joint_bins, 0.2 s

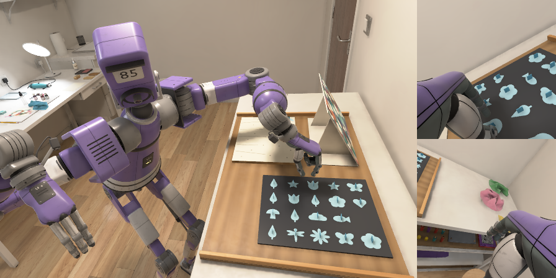R joints -33 77 114 132 101 -98 31, 316 -367 1117, 0 0 -100, 100 0 0, 96, tips 15 -12 123, 21 106 124, 4 106 125, -13 107 122. L joints 127 59 -94 113 54 -79 89, 576 251 959, 11 -10 -99, -87 -49 -5, 7, tips 15 -31 125, 15 -63 125, 7 -43 74, -10 -40 66. Torso joints 364. Camera 850 -427 1587, -61 57 -55, 74 66 -13

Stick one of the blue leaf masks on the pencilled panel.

128 128 129 129 128 128 129 255 128 128 128 128 128 128 128 128 128 128 128 128 123 99 130 102 123 116 147 19 128 128 128 128 128 128 128 128 128 128 128 128 128
